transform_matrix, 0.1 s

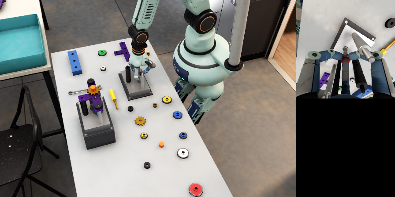R 301 -13 82, 0 0 -100, 98 -20 0, 16, tips 0 -16 131, 14 8 131, -14 8 131. Base. Camera 808 974 1147, -33 -58 -75, -87 49 1
matrix: 0.196 0.981 -0.001 0.301 0.981 -0.196 0.002 -0.013 0.002 -0.002 -1.000 0.082; gripper: 0.016; thumb: 0.000 -0.016 0.131; index: 0.014 0.008 0.131; middle: -0.014 0.008 0.131
base: 0.000 0.000 0.000

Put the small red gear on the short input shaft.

matrix: 0.196 0.981 0.002 0.301 0.981 -0.196 0.002 -0.013 0.003 0.001 -1.000 0.078; gripper: 0.002; index: 0.013 0.008 0.131
